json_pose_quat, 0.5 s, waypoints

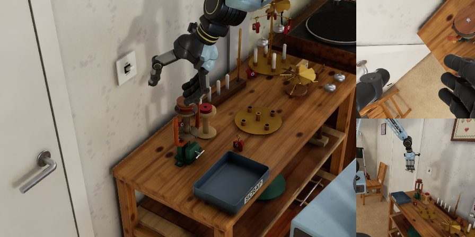R 648 106 346, 43 29 -86, -54 -68 -50, 80, tips 0 -52 176, 30 50 178, 0 50 178, -30 50 178. Camera -301 1046 1223, 57 -57 -59, -73 -68 -4
{"arm": {"position": [0.648, 0.106, 0.346], "rotation": [0.218, -0.902, 0.338, -0.157], "gripper": 0.080, "thumb": [0.000, -0.052, 0.176], "index": [0.030, 0.050, 0.178], "middle": [0.000, 0.050, 0.178], "ring": [-0.030, 0.050, 0.178]}}

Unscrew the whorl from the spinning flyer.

{"arm": {"position": [0.688, 0.008, 0.307], "rotation": [0.114, -0.766, 0.616, -0.141], "index": [0.030, 0.051, 0.178], "middle": [0.000, 0.051, 0.178], "ring": [-0.030, 0.051, 0.178]}}
